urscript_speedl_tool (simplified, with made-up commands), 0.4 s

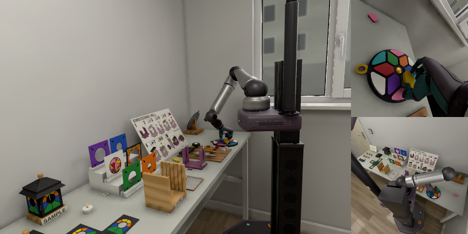R 324 458 1480, 8 100 4, 88 -9 47, 20, tips 17 23 107, 17 70 108, 6 45 63, -10 43 55, -22 42 51. Base. Camera 485, -1 18 98, 100 6 0

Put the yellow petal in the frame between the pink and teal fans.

speedl(in_tool([0.001, -0.002, 0.026, 0.00, 0.03, 0.00]), a=5)
rq_move(243)
set_thumb([0.000, 0.000, 0.000])
set_index([0.000, 0.000, 0.000])
set_middle([0.000, 0.000, 0.000])
set_ring([0.000, 0.000, 0.000])
set_little([0.000, 0.000, 0.000])
set_base([0.000, 0.000, 0.000])
